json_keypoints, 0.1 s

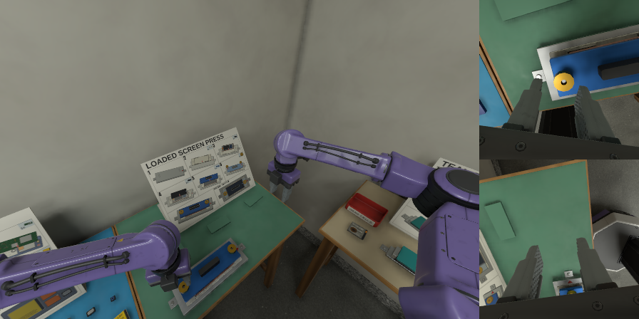R 510 -291 175, 0 0 -100, -93 -38 0, 44. L 368 77 91, 0 0 -100, -3 -100 0, 42. Base. Camera 133 -27 670, 75 -24 -62, -30 -95 0
{"right": {"points": [510.0, -291.0, 295.1, 539.3, -279.5, 175.0, 480.4, -303.4, 175.1]}, "left": {"points": [367.8, 77.5, 211.1, 367.2, 46.2, 91.2, 368.9, 108.1, 91.1]}, "base": [0.0, 0.0, 0.000]}

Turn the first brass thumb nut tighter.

{"right": {"points": [509.7, -290.4, 295.5, 539.0, -279.1, 175.4, 480.1, -302.9, 175.6]}, "left": {"points": [370.9, 112.0, 258.0, 369.9, 80.9, 138.0, 371.7, 142.8, 138.0]}, "base": [-0.1, 0.0, 0.000]}
